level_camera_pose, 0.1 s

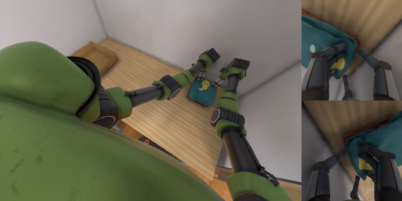R 508 660 486, -17 99 -2, -68 -13 -72, 33, tips 0 -24 145, 12 29 146, -12 23 146. L 394 660 546, 8 98 -15, 19 14 97, 31, tips 0 25 146, 12 -23 146, -12 -23 146. Base. Camera 734, 0 89 45, 100 0 0
R627665371483599498432487428033t500500500i500500500m500500500 L598665387508598485519514597031t500500500i500500500m500500500 B500500500

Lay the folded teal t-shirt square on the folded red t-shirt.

R627665372485599499432489428030i500494500 L599665388509599487519511598031m500499500
